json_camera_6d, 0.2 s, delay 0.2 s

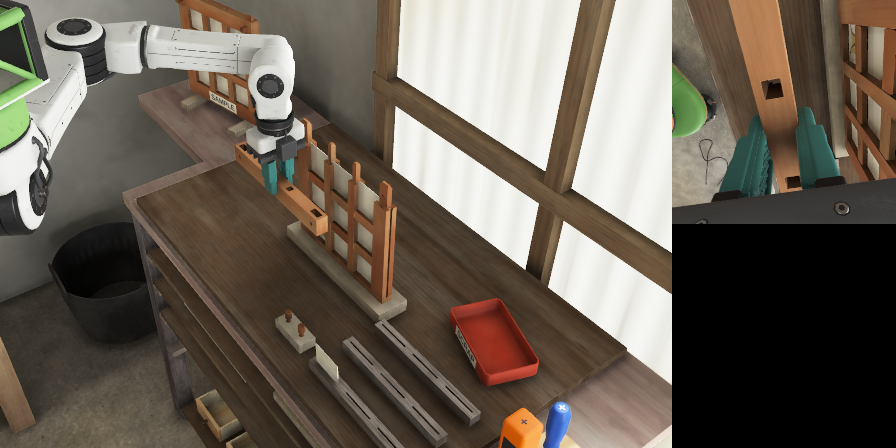R -107 -78 1460, 0 77 64, 81 -37 44, 24. Base. Camera 1980, 0 -77 -64
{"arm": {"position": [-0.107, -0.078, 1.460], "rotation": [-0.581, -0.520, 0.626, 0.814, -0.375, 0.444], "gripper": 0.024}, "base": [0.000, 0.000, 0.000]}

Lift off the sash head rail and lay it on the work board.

{"arm": {"position": [-0.152, -0.006, 1.519], "rotation": [-0.581, -0.520, 0.626, 0.814, -0.376, 0.443], "gripper": 0.000}, "base": [0.000, 0.000, 0.000]}
